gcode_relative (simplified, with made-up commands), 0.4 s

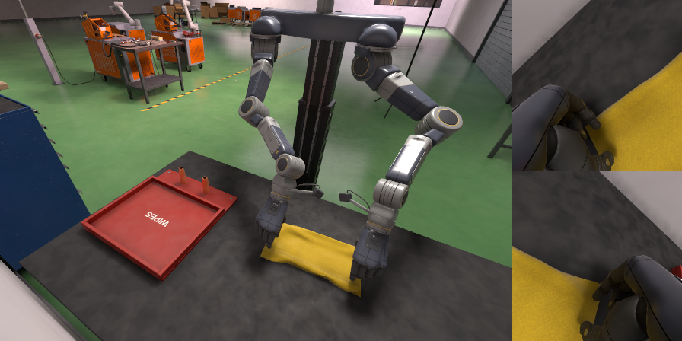R 617 119 39, -2 -1 -100, 100 0 -2, 16, tips 15 26 124, 15 71 126, 6 43 74, -10 40 66, -22 39 59. L 594 363 39, -2 0 -100, -100 1 2, 18, tips 15 -25 125, 14 -72 126, 7 -43 75, -10 -40 66, -22 -39 60. Base. Camera 1064 283 654, -71 -37 -59, -48 88 3

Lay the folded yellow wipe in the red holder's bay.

T1 G91 G1 X-66.9 Y-1.6 Z14.7 A0.3 B-8.2 C-0.3 S15.4
T1 M100 (index) 1.0 -1.5 0.1
T2 G91 G1 X-64.9 Y-0.5 Z13.7 A0.0 B-7.6 C0.0 S16.0
T2 M100 (index) 0.7 1.3 0.4
